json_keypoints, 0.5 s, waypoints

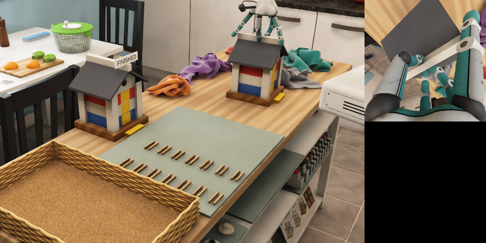R 665 -181 237, 0 2 -100, 32 -95 -2, 12, tips 0 -17 146, 100 -32 140, 7 11 146, -8 11 145, -90 -29 145. Base. Camera -343 1144 696, 66 -60 -45, -67 -74 1
{"arm": {"points": [664.2, -183.6, 357.3, 659.5, -166.2, 237.5, 669.8, -196.8, 237.0], "thumb": [0.0, -16.7, 145.8], "index": [100.1, -32.3, 139.9], "middle": [7.3, 10.5, 145.7], "ring": [-7.5, 10.6, 145.5], "little": [-89.5, -29.0, 144.8]}, "base": [0.0, 0.0, 0.000]}

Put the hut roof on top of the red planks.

{"arm": {"points": [664.2, -183.6, 353.3, 659.1, -164.7, 233.6, 670.4, -198.2, 233.1], "thumb": [0.0, -17.7, 145.9], "index": [100.0, -32.2, 140.3], "middle": [8.3, 12.3, 146.0], "ring": [-8.9, 11.7, 145.9]}, "base": [0.0, 0.1, 0.000]}
